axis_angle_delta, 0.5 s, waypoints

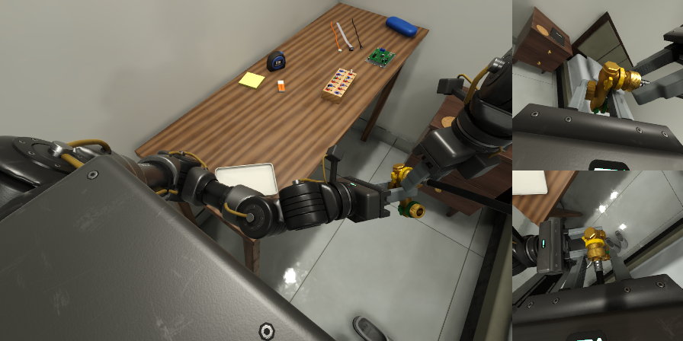R 488 -16 259, -2 10 -99, 85 -53 -7, 42. L 500 0 202, 80 -59 -13, -38 -66 64, 36. Camera 108 46 645, 46 36 -81, 62 -78 0

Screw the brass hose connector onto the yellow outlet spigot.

right position: -0.2 0.1 0.0; rotation: 0.38 0.68 -0.63 34.1; gripper: 0.0
left position: 0.0 0.0 0.1; rotation: -0.92 -0.39 0.02 0.2; gripper: 0.0
